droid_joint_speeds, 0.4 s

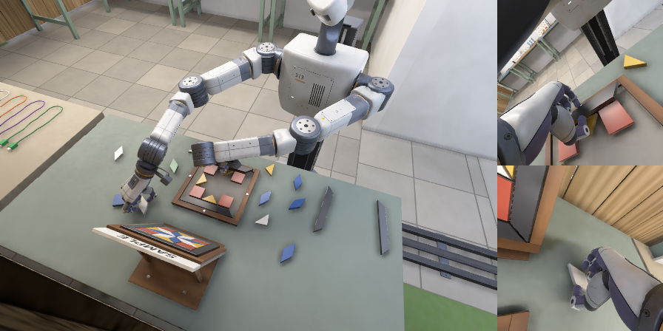R joints 81 29 -79 50 56 -61 42, 786 -294 4, 0 0 -100, 96 -27 0, 22, tips 16 21 106, 17 73 107, 6 44 75, -10 40 66, -21 39 60. L joints 85 -21 -87 27 121 -110 -115, 487 -141 25, -10 0 -100, 98 19 -9, 10, tips 17 -29 107, 18 -64 109, 6 -45 63, -10 -42 56, -22 -42 51. Torso joints 608. Base. Camera 972 234 786, -54 -31 -78, -53 85 3

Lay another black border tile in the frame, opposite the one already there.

[0.00, 0.00, 0.00, 0.00, 0.00, 0.00, 0.00, 0.77, 0.000, 0.000, 0.000, 0.000, 0.000, 0.000, 0.000, 0.000, 0.000, 0.000, 0.000, 0.000, 0.000, 0.000, 0.000, -0.02, 0.00, 0.00, 0.00, -0.01, 0.01, -0.01, 1.00, 0.000, 0.000, 0.000, 0.000, 0.000, 0.000, 0.000, 0.000, 0.000, 0.000, 0.000, 0.000, 0.000, 0.000, 0.000, 0.000, 0.000, 0.000, 0.000]
